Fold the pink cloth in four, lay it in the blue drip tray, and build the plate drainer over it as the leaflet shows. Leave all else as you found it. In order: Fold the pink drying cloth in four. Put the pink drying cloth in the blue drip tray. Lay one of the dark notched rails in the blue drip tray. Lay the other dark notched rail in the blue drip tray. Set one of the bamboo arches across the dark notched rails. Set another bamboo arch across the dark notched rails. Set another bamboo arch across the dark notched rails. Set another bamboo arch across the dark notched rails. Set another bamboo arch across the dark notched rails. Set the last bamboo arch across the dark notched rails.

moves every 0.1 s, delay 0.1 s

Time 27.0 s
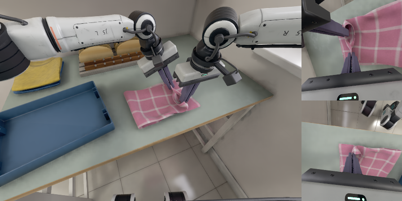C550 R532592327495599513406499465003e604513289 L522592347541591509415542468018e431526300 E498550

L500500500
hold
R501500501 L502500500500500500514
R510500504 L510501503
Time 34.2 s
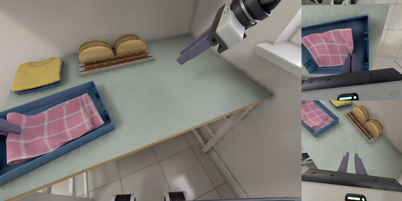C550 R525555341452579538544485588023e618505272 L398588293505598520416515448015e364542214 E498550

L500500500499500501500
hold
hold
L500498500
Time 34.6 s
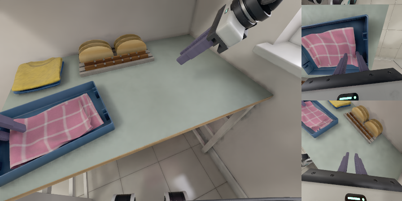C550 R525555341452579538544485588023e618505272 L398588293504598520416514448035e363541214 E498550

R499498501499503501500 L500490500
R498496502498508503500 L500479500
R497494503497512505500 L501468501
R497493503496515506500 L502461503
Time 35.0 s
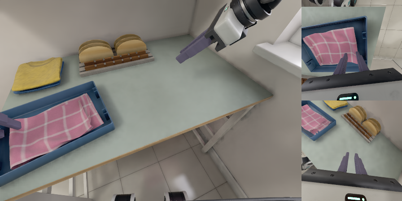C550 R524553342453578541554489583023e617504272 L398580293504598520416514448035e363539217 E498550

R497493503496516506500 L507459510
R497493504497515506500 L512462517
R498495503498512505500 L516468523
R498497501498508503500 L518475525
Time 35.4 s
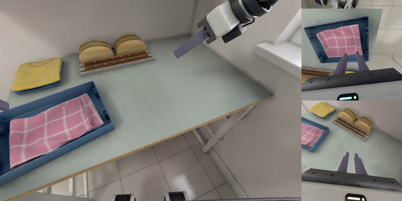C550 R523551343456577547572499570023e616501271 L403563300504598520416513448035e363528229 E498550

R499498501499504501500 L516483521
L511489515
L505494508
hold
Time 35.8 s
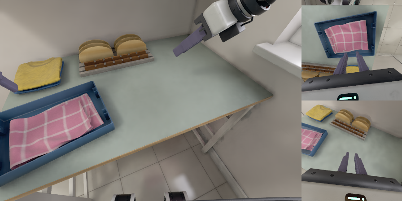C550 R523550344457577548574500567023e615500271 L408557307504598519416513448035e365521238 E498550

hold
hold
L500501500
R500505500e499502498 L500505500e500503498
R500513500e499510498 L500512500e500511498
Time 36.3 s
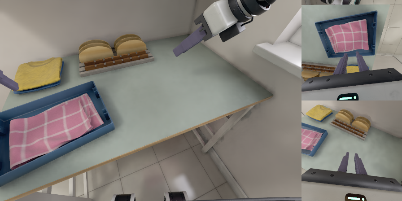C550 R523550344457577548574500567023e615500271 L408557307504598520416514448035e365522237 E498550

R500519500e500519499 L500519500e500519499
R500524500e501523500 L500525500e499523499
R500527500e501523501 L500527500e499524498
R500523500e500521501 L500523500e499522499
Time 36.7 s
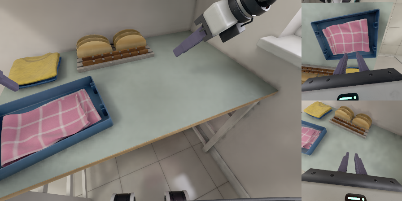C550 R523551344457577548574500567023e615501271 L408558307504598520416514448035e365522237 E498550

R500519500e500519500 L500519500e500520500
R500516500e500518499 L500516500e500518500
R500511500e499515499 L500511500e501515501
hold
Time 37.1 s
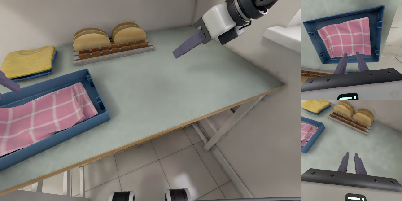C550 R523551344457577548574500567023e615500271 L408558307504598520416514448035e365522237 E498550

hold
hold
R500501500
hold
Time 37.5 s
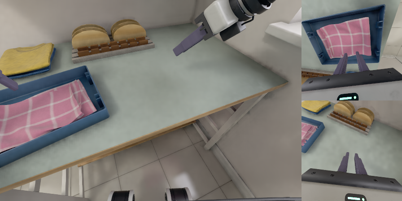C550 R523550344457577548574500567023e615499271 L408557307504598520416514448035e365521237 E498550

L500500500 B501500498
B503500489
B506500476
L501500501 B509500463
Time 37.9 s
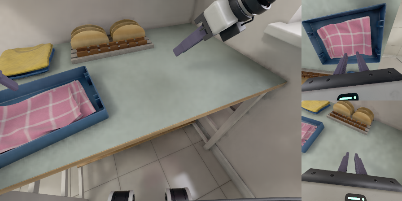C550 R523550344457577548574500567023e616499270 L408557307504598520416514448035e365521239 E498550

R501501500 B512499452
B515499443
R502500500 L501500501 B517499435
B518499430
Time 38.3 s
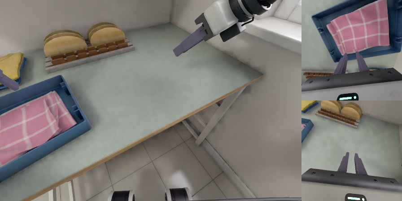C550 R523550343457577548574500567023e617499268 L408557307504598520416514448035e366520242 E498550

B519499427
B519499426
B518499428
R500500500500501500500 B517499433
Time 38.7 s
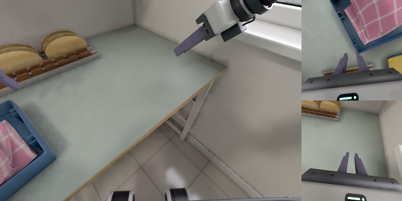C550 R523550343457577548574500567023e617499268 L408557307504598519416513448035e366520242 E498550

B515499440
B513499449
B510499459
R499500500 B508500471
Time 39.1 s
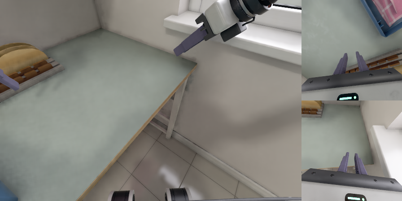C550 R523550343457576548575500567023e616499269 L408557307504598519416513448035e365520240 E498550

L499500499 B504500484
R498500500500499500500 B501500497
B500500505
L500500499 B500500511
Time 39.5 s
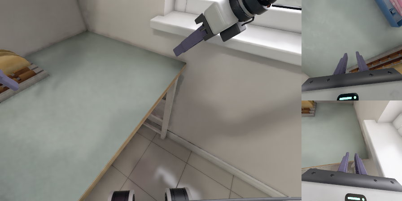C550 R523550344456576548574500567023e615499271 L408557307504598519416513448035e365521237 E498550

B500500517
B500500522
R499500500 L499500500 B500500528
B500500533
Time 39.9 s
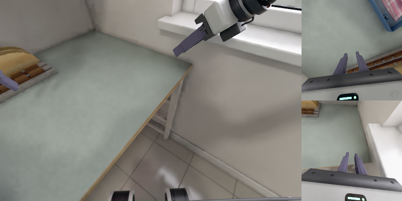C550 R523550344456576548574500567023e614499272 L408557307504598520416514448035e365521235 E498550

B500500539
B500500544
B500500549
L499500499 B500500553
